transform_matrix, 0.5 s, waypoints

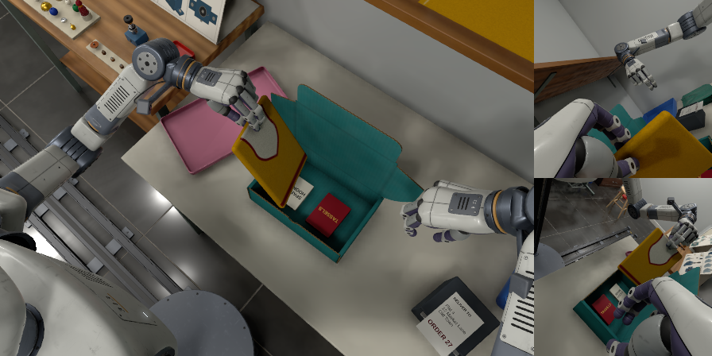R 501 -370 1095, 0 0 -100, -17 99 0, 26, tips 15 26 125, 23 67 125, 6 67 126, -10 40 66, -22 39 60. L 525 2 1082, 9 -66 -74, -13 73 -67, 9, tips 17 -30 124, 23 -54 125, 8 -53 124, -10 -43 56, -22 -42 51. Base. Camera 224 -277 1760, 29 26 -92, 56 -83 -6
right matrix: -0.985 -0.171 -0.001 0.501 -0.171 0.985 -0.001 -0.370 0.001 -0.001 -1.000 1.095; gripper: 0.026; thumb: 0.015 0.026 0.125; index: 0.023 0.067 0.125; middle: 0.006 0.067 0.126; ring: -0.010 0.040 0.066; little: -0.022 0.039 0.060
left matrix: -0.988 -0.128 0.087 0.525 -0.153 0.734 -0.662 0.002 0.021 -0.667 -0.744 1.082; gripper: 0.009; thumb: 0.017 -0.030 0.124; index: 0.023 -0.054 0.125; middle: 0.008 -0.053 0.124; ring: -0.010 -0.043 0.056; little: -0.022 -0.042 0.051
base: 0.000 0.000 0.000

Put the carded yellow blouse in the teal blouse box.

right matrix: -0.985 -0.171 -0.001 0.500 -0.171 0.985 0.000 -0.370 0.001 0.000 -1.000 1.095; gripper: 0.025; index: 0.023 0.066 0.125; little: -0.021 0.039 0.060
left matrix: -0.998 -0.014 0.059 0.550 -0.055 0.621 -0.782 -0.096 -0.025 -0.783 -0.621 1.014; gripper: 0.000; thumb: 0.016 -0.061 0.111; index: 0.021 -0.042 0.119; middle: 0.005 -0.040 0.117; ring: -0.010 -0.043 0.055
